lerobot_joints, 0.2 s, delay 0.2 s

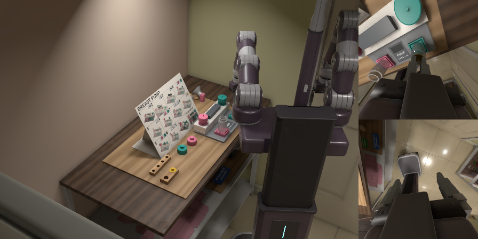R joints 3 12 5 146 0 17 -3, 288 -199 1140, 0 0 -100, 0 -100 0, 94. L joints -1 63 -1 88 0 31 25, 525 184 994, -1 0 -100, 41 -91 0, 13. Torso joints 891. Base. Camera -1429 407 2250, 81 4 -58, 5 -100 0
{"right_j1.pos": 2.7, "right_j2.pos": 12.4, "right_j3.pos": 4.6, "right_j4.pos": 145.7, "right_j5.pos": 0.2, "right_j6.pos": 17.4, "right_j7.pos": -2.8, "right_grip.pos": 100, "left_j1.pos": -0.6, "left_j2.pos": 62.5, "left_j3.pos": -1.0, "left_j4.pos": 87.8, "left_j5.pos": -0.1, "left_j6.pos": 31.0, "left_j7.pos": 25.2, "left_grip.pos": 14, "t1.pos": 891.5, "forward.pos": 0.0, "left.pos": 0.0, "turn_left.pos": 0.0}

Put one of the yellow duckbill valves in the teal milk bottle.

{"right_j1.pos": 2.7, "right_j2.pos": 12.3, "right_j3.pos": 4.6, "right_j4.pos": 145.7, "right_j5.pos": 0.2, "right_j6.pos": 17.4, "right_j7.pos": -2.8, "right_grip.pos": 100, "left_j1.pos": -0.6, "left_j2.pos": 62.4, "left_j3.pos": -1.0, "left_j4.pos": 87.9, "left_j5.pos": 0.0, "left_j6.pos": 31.0, "left_j7.pos": 25.1, "left_grip.pos": 11, "t1.pos": 891.4, "forward.pos": 0.1, "left.pos": 0.0, "turn_left.pos": 0.0}
